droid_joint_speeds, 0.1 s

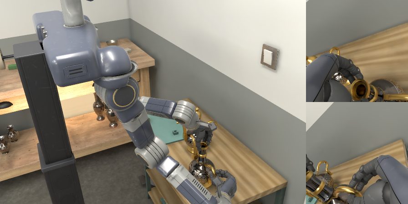R joints -5 21 80 52 44 -100 -46, 429 -216 129, 4 97 -26, 100 -4 0, 11, tips 15 34 124, 24 59 125, 6 61 125, -10 40 64, -21 39 58. L joints -39 35 -27 69 -22 -100 86, 434 -111 202, 0 0 -100, -89 -46 0, 34, tips 16 -23 124, 25 -71 125, 6 -72 125, -10 -41 57, -22 -41 52. Torso joints 713. Base. Camera -113 -956 969, 33 81 -49, 91 -40 -6

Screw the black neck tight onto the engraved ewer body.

[0.00, 0.00, 0.00, 0.00, 0.00, 0.00, 0.00, 0.90, 0.000, 0.000, 0.000, 0.000, 0.000, 0.000, 0.000, 0.000, 0.000, 0.000, 0.000, 0.000, 0.000, 0.000, 0.000, 0.35, -0.32, -0.16, 0.48, 0.12, 0.54, -1.00, 0.80, 0.000, 0.000, 0.000, 0.000, 0.000, 0.000, 0.000, 0.000, 0.000, 0.000, 0.000, 0.000, 0.000, 0.000, 0.000, 0.000, 0.000, 0.000, 0.00]
